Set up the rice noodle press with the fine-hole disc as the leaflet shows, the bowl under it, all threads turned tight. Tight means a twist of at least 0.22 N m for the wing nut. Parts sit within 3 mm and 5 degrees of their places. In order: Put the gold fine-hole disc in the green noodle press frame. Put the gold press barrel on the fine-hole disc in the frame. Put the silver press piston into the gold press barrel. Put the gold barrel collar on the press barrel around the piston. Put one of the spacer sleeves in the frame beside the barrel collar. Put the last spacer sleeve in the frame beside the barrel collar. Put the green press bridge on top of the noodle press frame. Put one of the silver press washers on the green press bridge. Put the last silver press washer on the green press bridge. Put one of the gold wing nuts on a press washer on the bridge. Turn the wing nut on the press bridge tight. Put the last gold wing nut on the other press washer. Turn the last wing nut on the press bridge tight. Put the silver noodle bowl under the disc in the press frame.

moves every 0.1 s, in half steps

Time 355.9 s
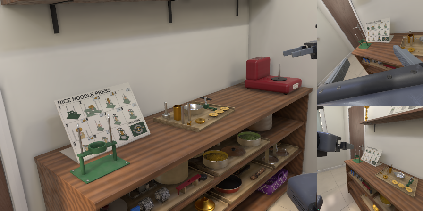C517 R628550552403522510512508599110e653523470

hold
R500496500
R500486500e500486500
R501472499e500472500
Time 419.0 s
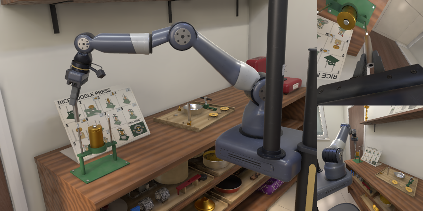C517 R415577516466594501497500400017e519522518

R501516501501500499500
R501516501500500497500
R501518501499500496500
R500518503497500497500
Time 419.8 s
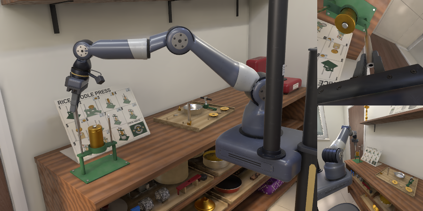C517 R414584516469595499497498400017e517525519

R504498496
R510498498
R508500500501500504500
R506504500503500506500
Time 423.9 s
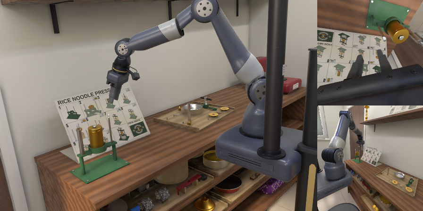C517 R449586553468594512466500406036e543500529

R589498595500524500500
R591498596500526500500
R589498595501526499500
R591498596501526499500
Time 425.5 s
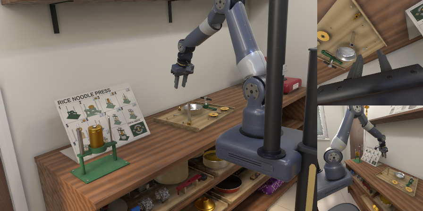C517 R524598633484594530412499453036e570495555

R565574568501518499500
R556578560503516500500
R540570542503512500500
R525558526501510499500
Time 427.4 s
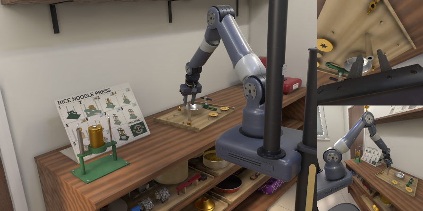C517 R534628648489594532406501465036e566510577

R499534504
R499518501
R501506499
hold
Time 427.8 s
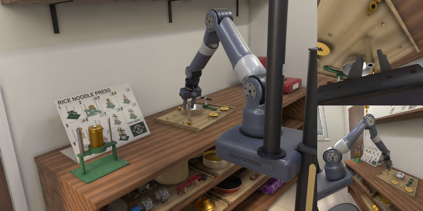C517 R534632648488594532406501465036e565513579

hold
hold
R501498501499500501473
hold
hold
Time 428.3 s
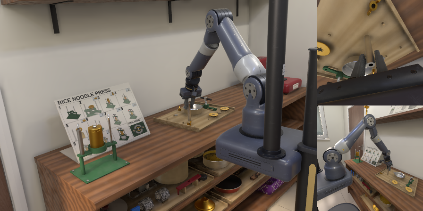C517 R534632649488594532406500465020e565513580

hold
hold
hold
R500488497501500501491
R500468497
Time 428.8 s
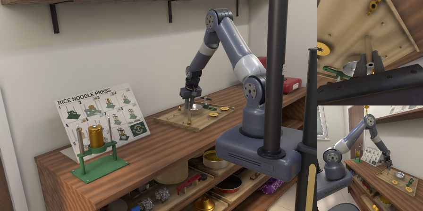C517 R534631648488594532406500465017e565513579

R499440496500498500500
R494414489500494500500
R480398475500490500500
R461396454500484500500
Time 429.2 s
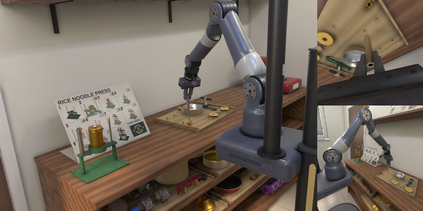C517 R531614646486594532408500461017e568504570

R448402439500480500500
R444406432500480500500
R441410429500478500500
R436416425499476499500
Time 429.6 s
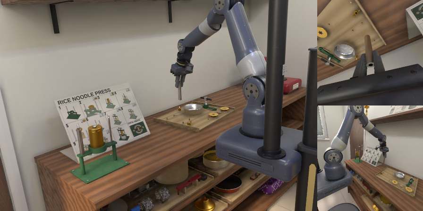C517 R519594632482594530415500447017e570495554

R432422421499474499500
R431426419500474500500
R428432416499474501500
R423440412499474501500
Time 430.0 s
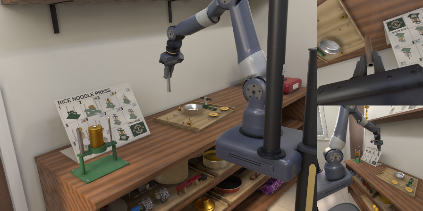C517 R504578614477594525427501432017e571490543

R421450410500474500500
R419460405500472500500
R418472404499472501500
R416480403499474501500
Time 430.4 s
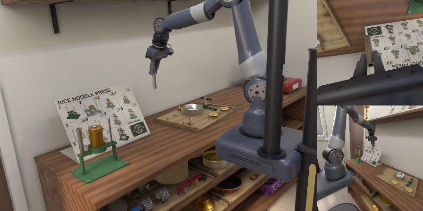C517 R487569594473594520442501418017e569489536

R415490401499474501500
R415496401499474501500
R416498403500474500500
R416500400500474500500
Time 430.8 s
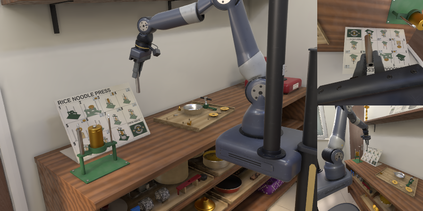C517 R468567572469594515459501409017e562491533

R415502398499476501500
R418502401499478501500
R420508407499478501500
R428520414499480501500
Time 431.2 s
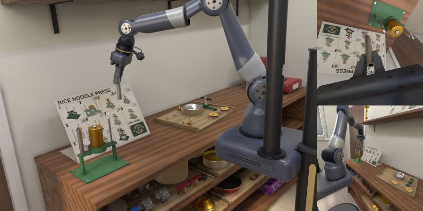C517 R450568550467594509475501403017e550496529

R444532432500486503500
R464542454500490503500
R483536478500492500500
R496516493
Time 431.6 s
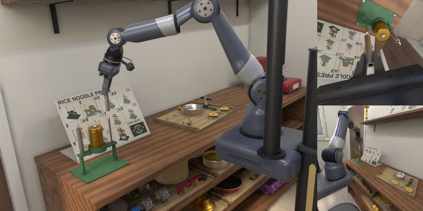C517 R440576540466594506484501401017e541501526

hold
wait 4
R504498501
hold
R504498501
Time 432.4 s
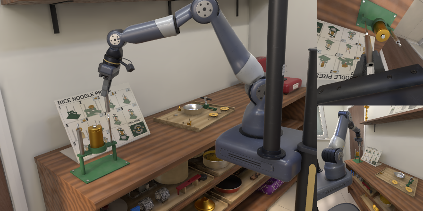C517 R440577540466594506484501401017e541501526

hold
hold
R501502501
R501508501
R500514503499500499500
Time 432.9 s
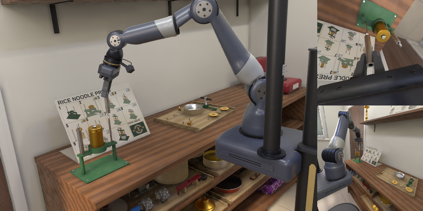C517 R440578540467594506484501401017e541501526

R500518503497500497500
R500520503497500497500
R501518501497500497500
R501512504
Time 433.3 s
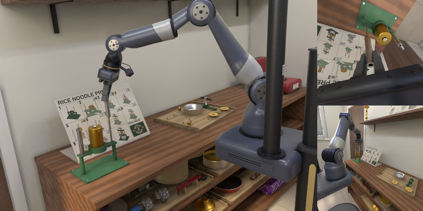C517 R440583540469595504484499401017e538503527

R501506504
R501504501
R500502497
R504500496
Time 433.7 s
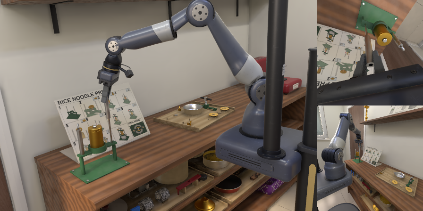C517 R439584540469595504484499401017e538504527

R508498497
R508502500501500504500
R506504500503500506500
hold
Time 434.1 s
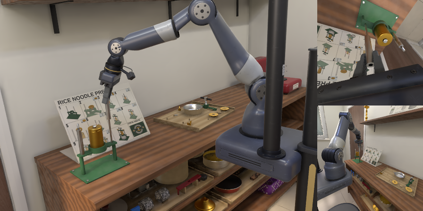C517 R440585540466594505484500401017e539502527

R503498500
hold
hold
R503522500
R503548500
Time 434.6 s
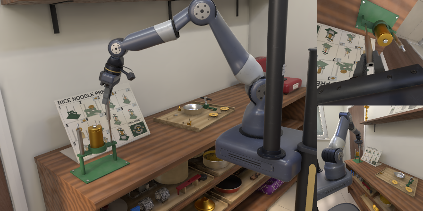C517 R440586540466594505484500401017e539503527

R503560500
R503558500
R504560501
R503558503
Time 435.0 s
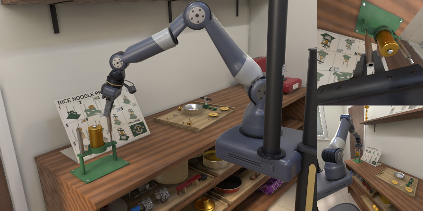C517 R440600540466594505484500401017e534506527

R503554500
R503544500
R503530500
R503516500
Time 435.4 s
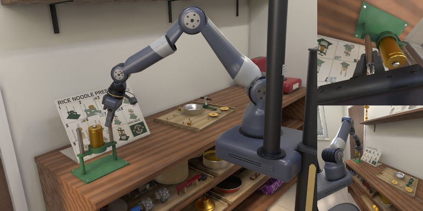C517 R440610540466594505484500401017e531510528

R503506500
hold
hold
R503498500500500500513
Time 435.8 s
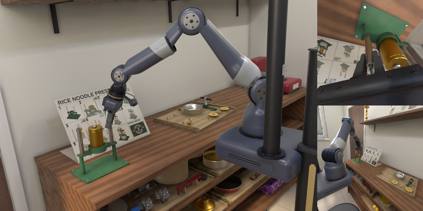C517 R440611540466594505484500401017e530510528

hold
hold
hold
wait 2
R501474501
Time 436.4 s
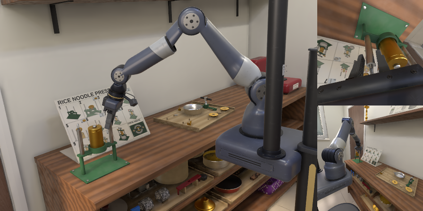C517 R440611540467594505484500401030e530510528

R503448503500502500500
R510428510500506500500
R520420522500512500540
R539426549500520500540
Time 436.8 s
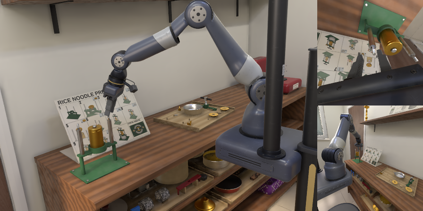C517 R443595543467594508478500403040e536505528

R558442575500528500540
R572466595501532501540
R578488600501534501540
R581496603500536500540
